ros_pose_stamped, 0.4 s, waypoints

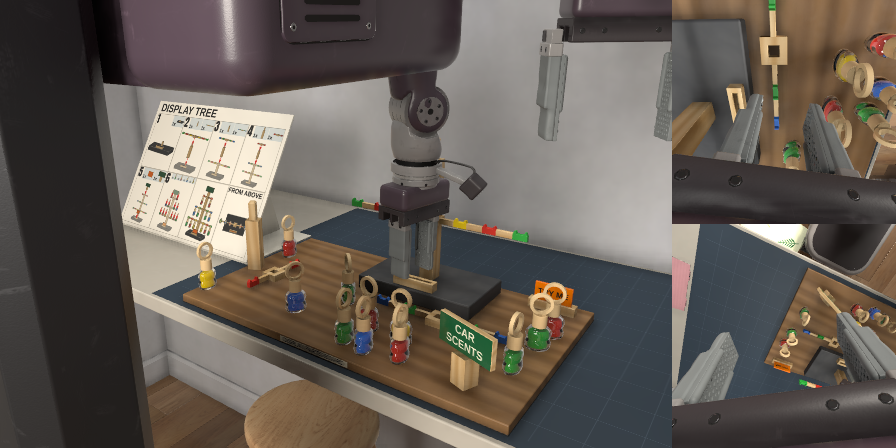R 275 -276 341, 0 0 -100, -56 83 0, 94. L 385 -11 102, 0 1 -100, -98 19 0, 40. Base. Camera -295 -415 432, 74 59 -32, 62 -78 -1
right_pose: {position: {x: 0.2747, y: -0.2759, z: 0.3415}, orientation: {x: 0.295, y: -0.956, z: 0.001, w: 0.001}}
right_gripper: {position: 0.0940}
left_pose: {position: {x: 0.3851, y: -0.0107, z: 0.1021}, orientation: {x: -0.637, y: 0.771, z: 0.004, w: 0.001}}
left_gripper: {position: 0.0400}
base: {forward: 0.0000, left: 0.0000, turn_left: 0.000}

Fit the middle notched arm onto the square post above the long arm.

right_pose: {position: {x: 0.2741, y: -0.2755, z: 0.3415}, orientation: {x: 0.295, y: -0.956, z: 0.001, w: 0.001}}
left_pose: {position: {x: 0.3944, y: -0.0160, z: 0.0741}, orientation: {x: -0.707, y: 0.707, z: 0.002, w: 0.000}}
base: {forward: 0.0005, left: 0.0010, turn_left: 0.001}
